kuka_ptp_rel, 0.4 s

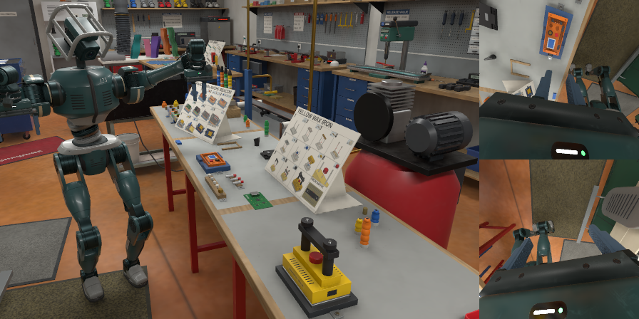R joints 109 75 -85 117 -74 108 -134, 358 -334 231, 0 0 -100, 0 -100 0, 110. L joints 122 52 -102 80 -73 107 13, 486 343 296, -1 1 -100, -26 -97 0, 29. Torso joints 392. Base. Camera 1870 -470 622, -75 56 -36, 60 80 -1

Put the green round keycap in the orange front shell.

R: PTP_REL {A1 -0.06, A2 0.07, A3 -0.03, A4 -0.09, A5 -0.06, A6 -0.04, A7 -0.16}
L: PTP_REL {A1 -0.02, A2 -0.17, A3 0.02, A4 0.01, A5 0.04, A6 -0.01, A7 0.16}
SET_base({forward -30.6, left 26.7, turn_left 4.96})
